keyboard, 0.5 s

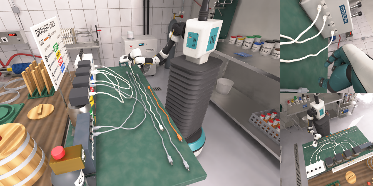R -164 541 1267, -15 84 51, -98 -18 1, 15, tips 15 26 124, 15 68 125, 6 43 74, -10 41 66, -21 39 60. Base. Camera 1444, 0 56 83, 100 1 0

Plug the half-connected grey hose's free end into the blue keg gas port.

> d25 f16 w33 i12 q14 l7
